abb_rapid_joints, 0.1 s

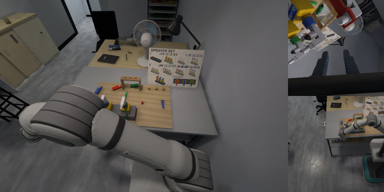R joints -84 44 90 -68 98 -12, 315 497 1025, 88 -44 -17, 46 73 50, 31. Torso joints 463. Base. Camera -1 159 1489, 62 7 -78, 11 -99 0
MoveAbsJ [-84.4,44.2,89.9,-68.0,97.6,-12.2], vmax, fine, tool0;
g_MoveTo 30.9;
Set_torso [463.4];
Set_base [0.0,0.0,0.0];

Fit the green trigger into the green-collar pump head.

MoveAbsJ [-76.5,40.5,88.1,-54.9,96.9,-2.5], vmax, fine, tool0;
Set_base [-0.1,0.0,0.0];
